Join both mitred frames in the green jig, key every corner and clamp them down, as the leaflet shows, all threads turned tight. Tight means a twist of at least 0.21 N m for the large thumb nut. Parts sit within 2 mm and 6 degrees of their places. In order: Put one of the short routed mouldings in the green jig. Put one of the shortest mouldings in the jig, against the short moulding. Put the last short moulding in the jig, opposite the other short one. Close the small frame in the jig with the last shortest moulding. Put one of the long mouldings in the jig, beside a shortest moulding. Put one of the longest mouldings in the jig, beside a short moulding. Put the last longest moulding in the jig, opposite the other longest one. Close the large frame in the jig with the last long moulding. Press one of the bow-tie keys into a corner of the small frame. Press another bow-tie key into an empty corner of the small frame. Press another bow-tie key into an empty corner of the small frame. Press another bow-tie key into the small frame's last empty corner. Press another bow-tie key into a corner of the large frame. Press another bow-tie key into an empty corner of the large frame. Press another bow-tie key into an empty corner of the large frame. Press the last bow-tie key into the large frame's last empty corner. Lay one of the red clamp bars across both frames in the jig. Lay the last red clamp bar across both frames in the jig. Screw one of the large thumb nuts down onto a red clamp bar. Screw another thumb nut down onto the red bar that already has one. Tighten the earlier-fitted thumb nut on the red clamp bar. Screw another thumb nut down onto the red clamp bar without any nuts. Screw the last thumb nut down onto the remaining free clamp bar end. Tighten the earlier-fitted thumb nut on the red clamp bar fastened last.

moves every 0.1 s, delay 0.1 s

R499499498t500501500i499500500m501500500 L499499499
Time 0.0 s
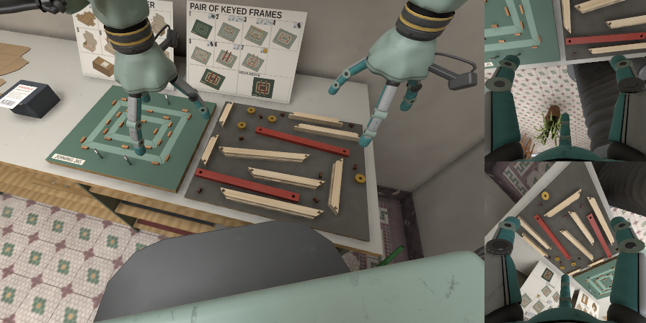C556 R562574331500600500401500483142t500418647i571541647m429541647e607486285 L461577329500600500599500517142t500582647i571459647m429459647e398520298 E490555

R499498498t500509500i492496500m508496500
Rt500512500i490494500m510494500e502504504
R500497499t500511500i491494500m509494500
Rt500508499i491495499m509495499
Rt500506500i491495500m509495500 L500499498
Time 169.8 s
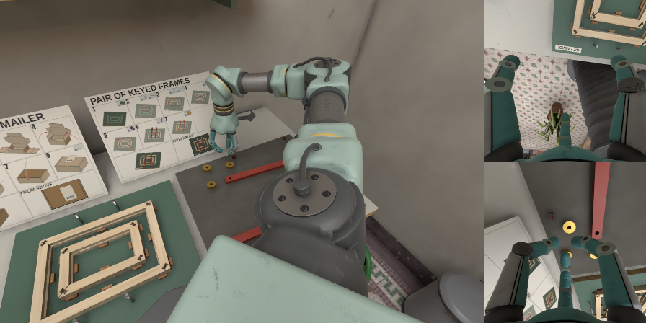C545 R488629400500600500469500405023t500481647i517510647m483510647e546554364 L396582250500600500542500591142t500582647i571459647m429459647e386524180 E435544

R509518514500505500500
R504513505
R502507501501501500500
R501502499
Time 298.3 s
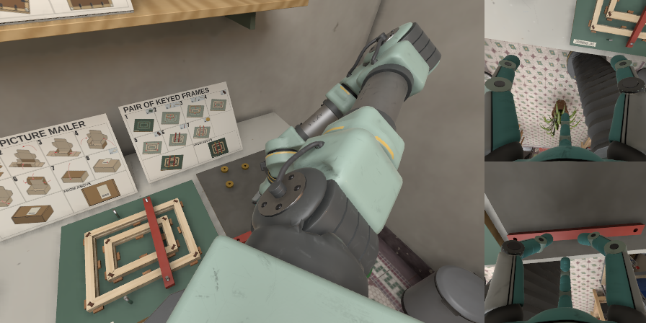C545 R526648345500600500599500487046t500469647i527515647m473516647e571535350 L395582250500600500542500591142t500582647i571459647m429459647e386524180 E435544

R506515500500497500500
R503508499
hold
hold
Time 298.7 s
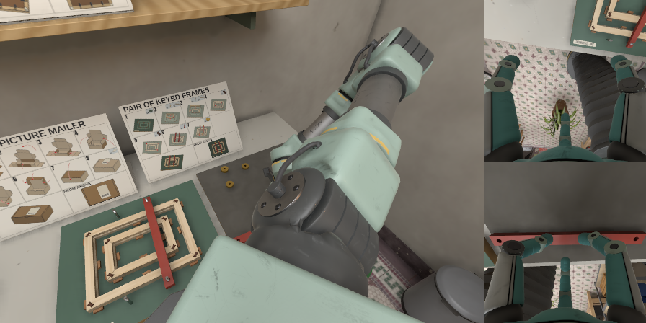C545 R528653345500600500599500490046t500469647i527515647m473516647e570537351 L395582250500600500542500591142t500582647i571459647m429459647e386524180 E435544

hold
hold
R500499499
hold
hold
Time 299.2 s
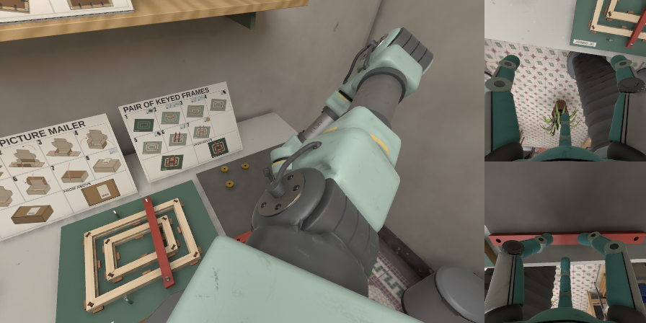C545 R528653345500600500599500489046t500469647i527515647m473516647e570537352 L395582250500600500542500591142t500582647i571459647m429459647e386524180 E435544

hold
R501505499501499500500
R502512500501498500500
R502518500
R501518500500498500500
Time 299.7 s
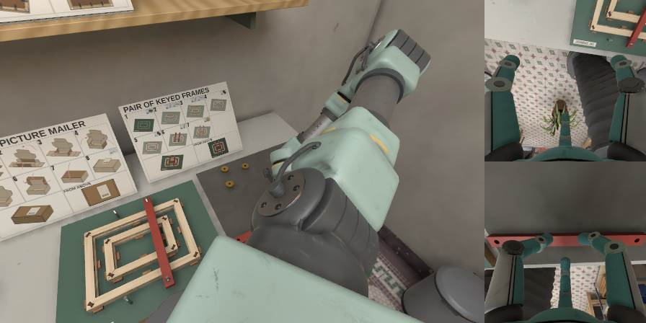C545 R528655346500600500600500491046t500469647i527515647m473516647e568540353 L395582250500600500542500591142t500582647i571459647m429459647e386524180 E435544

R501515499
R500512499
R501507498
R500504498
